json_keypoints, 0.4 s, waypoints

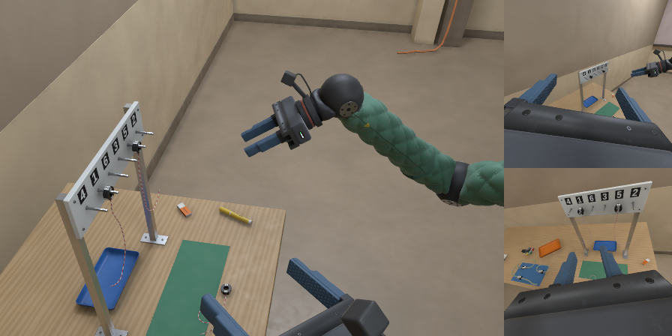R 810 -314 512, 82 34 -46, 38 -93 -1, 43. L 683 144 669, 80 -60 -7, -60 -76 -26, 110. Camera 617 432 1077, 19 -75 -63, -97 -25 0
{"right": {"points": [711.4, -355.1, 567.6, 797.6, -285.0, 512.4, 821.6, -343.7, 511.7]}, "left": {"points": [586.9, 215.6, 677.7, 643.7, 94.2, 652.2, 721.3, 192.9, 685.9]}}

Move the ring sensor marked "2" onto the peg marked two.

{"right": {"points": [842.8, -260.5, 546.1, 927.7, -202.9, 476.3, 941.2, -264.5, 470.5]}, "left": {"points": [586.7, 217.0, 677.4, 643.4, 95.5, 652.0, 721.0, 194.2, 685.8]}}
